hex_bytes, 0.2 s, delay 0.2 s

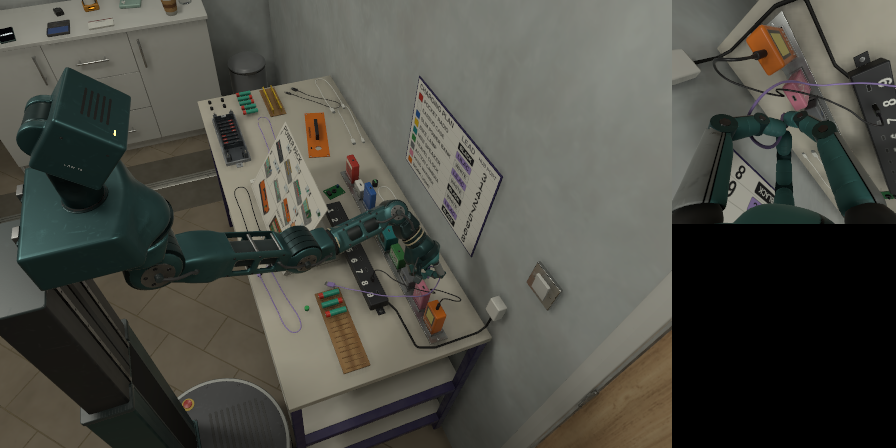R 267 1126 760, 28 96 3, -72 19 67, 0, tips 0 -7 136, 7 4 155, -9 5 137. Base. Camera 1298, 1 77 64, 100 -1 0

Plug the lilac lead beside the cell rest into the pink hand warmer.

80880882A800800800FFF800800800800800800800800800800800800
